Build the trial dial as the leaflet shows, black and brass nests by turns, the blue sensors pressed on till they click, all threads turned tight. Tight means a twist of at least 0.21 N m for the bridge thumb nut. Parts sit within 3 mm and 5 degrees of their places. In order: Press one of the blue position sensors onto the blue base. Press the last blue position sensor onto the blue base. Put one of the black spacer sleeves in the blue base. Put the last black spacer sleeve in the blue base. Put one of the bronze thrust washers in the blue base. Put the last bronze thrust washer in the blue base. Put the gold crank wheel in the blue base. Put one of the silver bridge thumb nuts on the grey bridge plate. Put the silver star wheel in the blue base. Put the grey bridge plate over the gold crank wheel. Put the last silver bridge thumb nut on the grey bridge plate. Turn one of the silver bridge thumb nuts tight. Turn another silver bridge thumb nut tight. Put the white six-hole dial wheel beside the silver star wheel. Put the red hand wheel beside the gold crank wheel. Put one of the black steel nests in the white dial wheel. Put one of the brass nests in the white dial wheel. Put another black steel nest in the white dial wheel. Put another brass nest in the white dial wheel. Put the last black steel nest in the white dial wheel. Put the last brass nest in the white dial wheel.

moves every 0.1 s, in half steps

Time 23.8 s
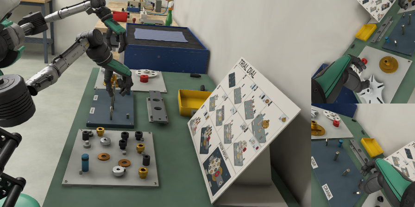C524 R476602497501600501585499553024t515527625i524566625m507567625r490540566l479539560e424576410 L462593608500600500407499537036t515479624i523428625m506428625r490460566l478461560e363575629

R484500392
R484500392
R486500390l501500500
R487502392
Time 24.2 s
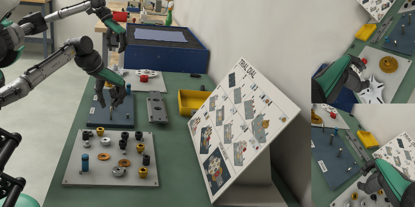C524 R473603474501600501585499553024t515527625i524566625m507567625r490540566l479539560e411579393 L462593608499600500407499537036t515479624i523428625m506428625r490460566l478461560e363575629

R486500393
R486502393
R486502393
R486504393
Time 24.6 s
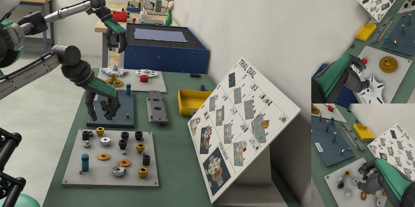C524 R470603451501600501585499553024t515527625i524566625m507567625r490540566l479539560e394580381 L462593608499600500407499537036t515479624i523428625m506428625r490460566l478461560e363575629

R486504393
R486506393
R487508395
R486512400
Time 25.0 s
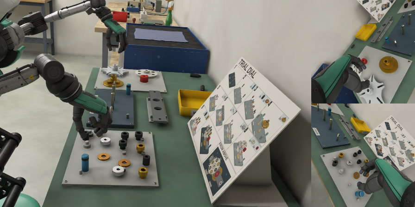C524 R466605428500600501585499553024t515527625i524566625m507567625r490540566l479539560e377580375 L462593608499600500407499537036t515479624i523428625m506428625r490460566l479461560e363575629

R489516419
R492520442
R496514470
hold
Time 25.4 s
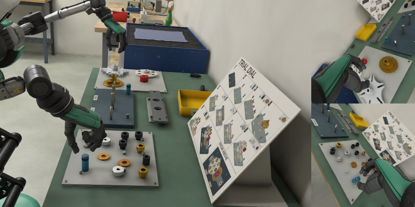C524 R465608418500600501585499553024t515527625i524566625m507567625r490540566l479539560e369579374 L462593608499600500407499537036t515479624i523428625m506428625r490460566l478461560e363575629

hold
hold
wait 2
R501500502
hold
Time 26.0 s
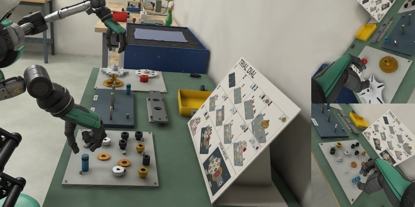C524 R465608418500600501585499553024t515527625i524566625m507567625r490540566l479539560e369579374 L462593608499600500407499537036t515479624i523428625m506428625r490460566l478461560e363575629

hold
hold
R500518500
R500536500t500504500i500498500m500498500
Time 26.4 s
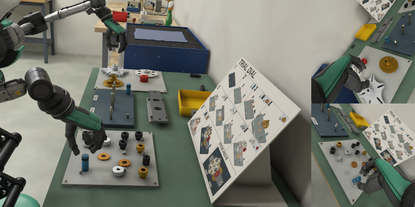C524 R465611418500600501585499553024t515527625i524566625m507566625r490540566l479539560e369579374 L462593608499600500407499537036t515479624i523428625m506428625r490460566l479461560e363575629

R500540500t500506500i500496500m500495500
R500530500i500496500
R498516501t500505500i500496500m500495500
Rt500505500i500496500m500495500
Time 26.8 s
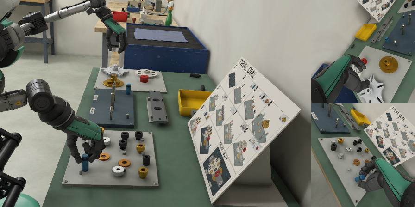C524 R465616418500600501585499553014t515533625i524562625m507561625r490540566l479539560e368579374 L462593608499600500407499537036t515479624i523428625m506428625r490460566l479461560e363575629

Rt500501500i500495500m500498500
R500500500t500505498i499498499m500498499
Rt501515495i499495498m499494497r500500498l500500498
Rt503523492i498492497m499491496r500500497
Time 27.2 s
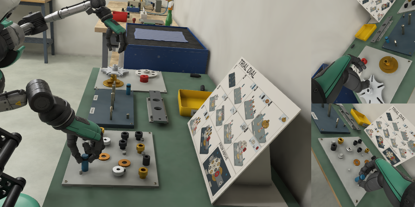C524 R465616418500600501585499553010t515535624i524560625m506560625r490540565l479539558e368579374 L462593608499600500407499537036t515479624i523428625m506428625r490460566l479461560e363575629

Rt502517494i499493498m499493497l501500497
Ri498492497m500492496r500500497
R500498500r500500497l501500498
R501490502i498491497l500500498
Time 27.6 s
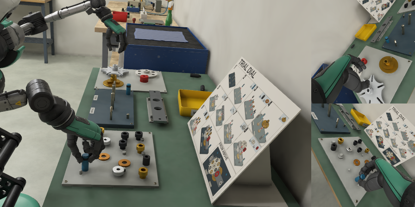C524 R465616418500600501585499553009t515536624i524561625m506560625r491540561l480539556e368579374 L462593608499600500407499537036t515479624i523428625m506428625r490460566l478461560e363575629

R503478510m500492497r499500497l500500498
R509472534
R515472557r500501497l500501498
R521476580
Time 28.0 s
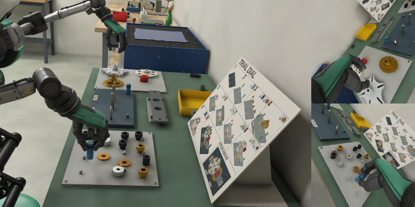C524 R467611425500600501585499553009t515536624i524561625m506560625r490540559l479540554e373580375 L462593608500600500407499537036t515479624i523428625m506428625r490460566l478461560e363575629

R524482594
R525488598r499501498l500501498e577502522
R525492598e577496528
R525492598
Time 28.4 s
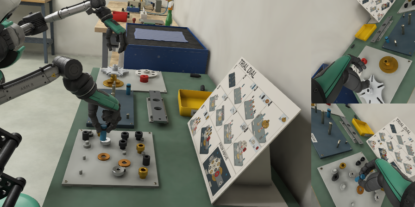C524 R473608448500600501585500553009t515536624i524561625m506560625r490542556l478541551e390581379 L462593608499600500407499537036t515479624i523428625m506428625r490460566l478461560e364575629

R525496598t501515495r500502499l500501500
R525496598
R525498598
R525500598t501517494
